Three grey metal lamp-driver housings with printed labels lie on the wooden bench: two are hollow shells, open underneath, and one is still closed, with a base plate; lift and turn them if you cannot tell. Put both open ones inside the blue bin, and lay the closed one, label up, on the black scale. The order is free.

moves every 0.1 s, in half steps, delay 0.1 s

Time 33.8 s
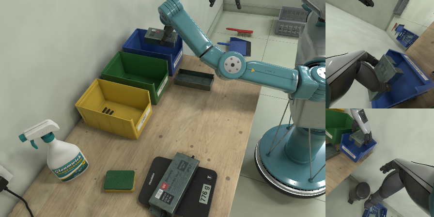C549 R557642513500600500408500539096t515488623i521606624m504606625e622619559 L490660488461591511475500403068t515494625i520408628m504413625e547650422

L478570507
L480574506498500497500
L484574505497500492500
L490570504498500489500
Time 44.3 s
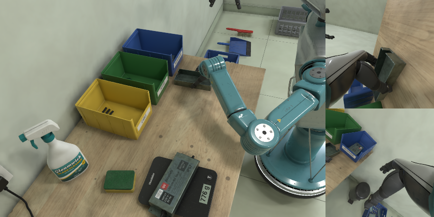C549 R557642513500600500408500539096t515488623i521606624m504606625e622619559 L521692456449584520464500407071t516495625i521408628m504412625e561670362

hold
L500490500i500519501
L502468503500502500500t502458493i500515500
L506440510
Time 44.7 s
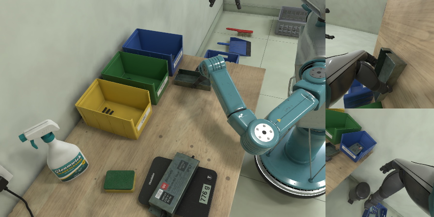C549 R557642513500600500408500539096t515488623i521606624m504606625e622619559 L521690456449584519464500407069t516497625i520411628m504414625e560669362

L514418522
L520402532
L521398541e468452554
L512404549e466448566
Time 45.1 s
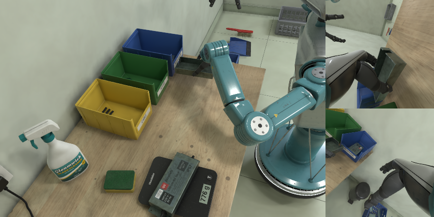C549 R557642513500600500408500539096t515488623i521606624m504606625e622618559 L525672461449584520463500407069t516496625i520412628m504413625e554662371

L491414558500502500500t500459493e467452575
L460434561e470460580
L428466558
L406490553
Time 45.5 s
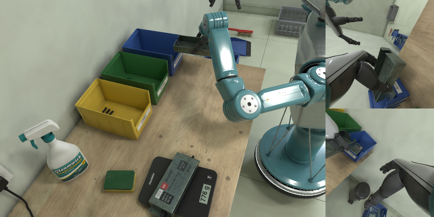C549 R557643513500600500408500539096t515488623i521606624m504606625e622619559 L520656473450584520463500407069t516496625i520412628m504413625e548653388

L397502551
L398506548499502503500
L401506546
L413506541
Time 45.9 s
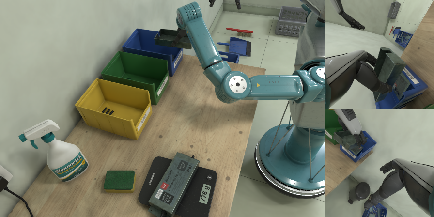C549 R557642513500600500408500539096t515488623i521606624m504606625e622619559 L499656484451585520461500408069t516496625i520412628m504413625e546651407

L434504530
L457504518t499459493
L478502507
hold
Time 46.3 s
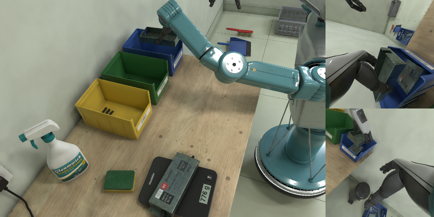C549 R557642513500600500408500539096t515488623i521606624m504606625e622619559 L487657490450584520461500408069t515496625i520412628m504413625e547647420

hold
hold
L500500500
hold
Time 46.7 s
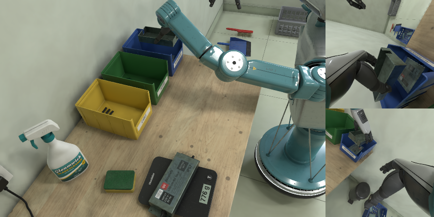C549 R557642513500600500408500539096t515488623i521606624m504606625e622619559 L487657490450584520462499408069t514496625i520412628m504413625e547647419

L497508499
L492526503
L486546504502500499500
L482562505502502499500e494530494
L482570505
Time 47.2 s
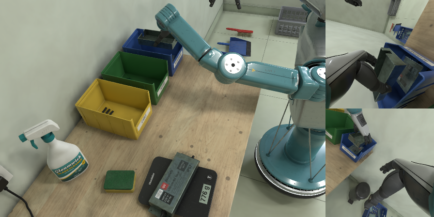C549 R557642513500600500408500539096t515488623i521606624m504606625e622619559 L485664490450584521462500408069t514496625i520412628m504413625e546652419

L486570504
L492562503
L496548500
L498534501
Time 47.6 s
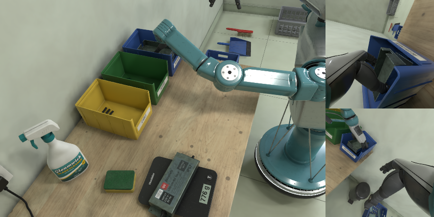C549 R557642513500600500408500539096t515488623i521606624m504606625e622619559 L482678491450584521461500408069t514496625i520412628m504413625e545659417

L501526502
L500520500
hold
hold
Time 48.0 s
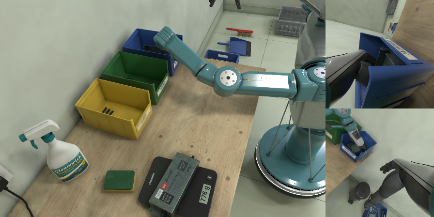C549 R557642513500600500408500539096t515488623i521606624m504606625e622619559 L482683491450584521461500408069t514496625i520412628m504413625e545662416

Lt501467496i500511501m501516498
L500498500t500487500i500504501m500506500
Lt500501500i500500501m500499500
L500496500t500501500i500500501
Lt500501500i499500500m500498500
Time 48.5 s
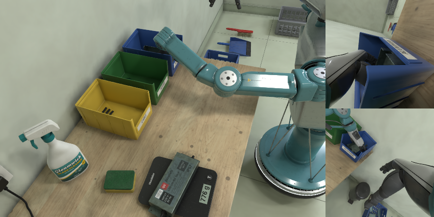C549 R557642513500600500408500539096t515488623i521606624m504606625e622619559 L482683491450584521461500408074t514499625i520409628m504412626e545662416

L503494501i499500500m500497500
L506478498
L511458495
L518434491i501500500
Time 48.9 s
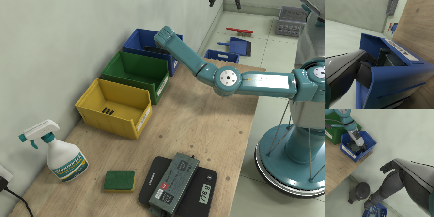C549 R557642513500600500408500539096t515488623i521606624m504606625e622619559 L483680491450584521461500408077t514501624i520408628m504409625e545660416

L524418489t500498501
L537414484501500502500t500502500i501496499m500496500e503460475
L550422478t501503500i500493499m500495500e504466455
L553444476
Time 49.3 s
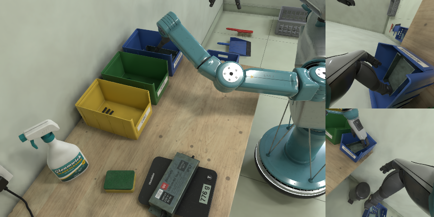C549 R557642513500600500408500539096t515488623i521606624m504606625e622618559 L489663488449583522461500408077t514500625i521408628m504407625e545652410

L549464481i500495498
L529482489i501499499
L511494495i501501499
hold
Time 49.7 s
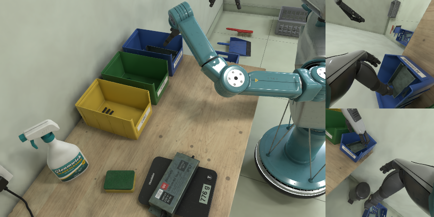C549 R557642513500600500408500539096t515488623i521606624m504606625e622619559 L497656484449583522461500408083t515502625i521403626m504404625e546651405

hold
L519492493t501505500i500496500m500496500
L540480484t501510499i500490499m500490500
L563468472499500498500
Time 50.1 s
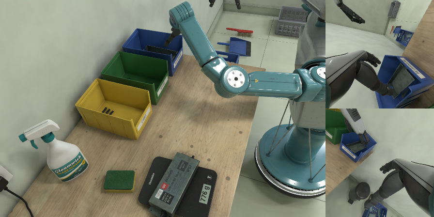C549 R557643513500600500408500539096t515488623i521606624m504606625e622619559 L500655483450584522461500408089t515505625i521401626m504402626e546651402

L578462467
L585462465
L580464466e513482456
L563470472
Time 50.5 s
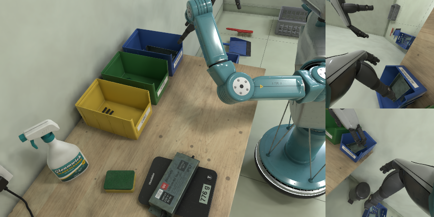C549 R557642513500600500408500539096t515488623i521606624m504606625e622619559 L517647476450584521461500408096t516511623i521395624m504394625e548648392

L545478481
L525488491
hold
hold
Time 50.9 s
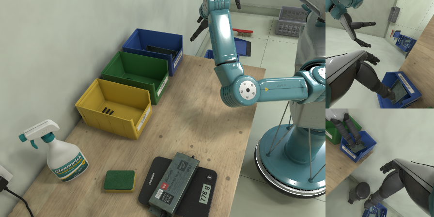C549 R557642513500600500408500539096t515488623i521606624m504606625e622619559 L525643473450584521461500408096t516512623i521395624m504394625e549647389

hold
hold
hold
hold
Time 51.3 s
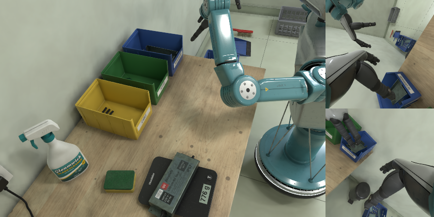C549 R557642513500600500408500539096t515488623i521606624m504606625e622619559 L525643473450584521461500408096t516512623i521395624m504394625e549647389

hold
hold
hold
hold
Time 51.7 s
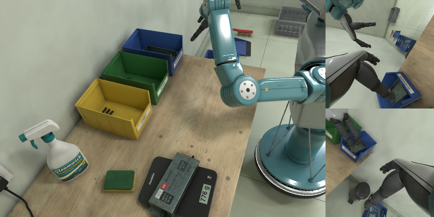C549 R557642513500600500408500539096t515488623i521606624m504606625e622619559 L525643473450584521461500408096t516512623i521395624m504394625e549647389

hold
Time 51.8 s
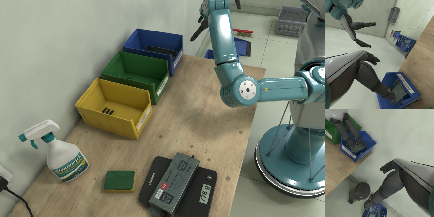C549 R557642513500600500408500539096t515488623i521606624m504606625e622619559 L525643473450584521461500408096t516512623i521395624m504394625e549647389

hold
hold
hold
hold
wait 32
done
